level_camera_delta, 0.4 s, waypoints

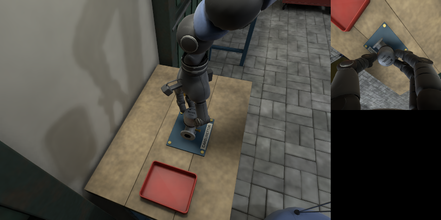R 44 488 364, 0 100 0, -37 0 93, 43, tips 0 -34 177, 15 31 178, -15 31 178. Camera 599, -6 79 61, 100 8 0

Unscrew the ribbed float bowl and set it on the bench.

R500500502500565500511t500495500i500507500m500505500
